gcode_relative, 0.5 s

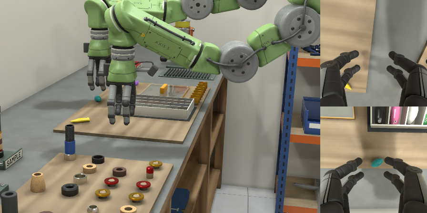R 675 -113 867, -2 2 -100, 6 100 2, 46, tips 18 -31 146, 18 31 146, -18 31 147, -18 -31 147. L 544 236 870, 0 0 -100, 0 100 0, 63, tips 18 40 146, 18 -40 146, -18 -39 146, -18 39 146. Base. Camera 320 1562 1262, 9 -96 -26, -99 -10 3

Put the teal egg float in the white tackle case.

T1 G91 G1 X-6.4 Y2.0 Z0.2 A0.4 B2.2 C26.9 S46.8
T2 G91 G1 X0.0 Y0.0 Z0.0 A0.0 B0.0 C0.0 S63.3
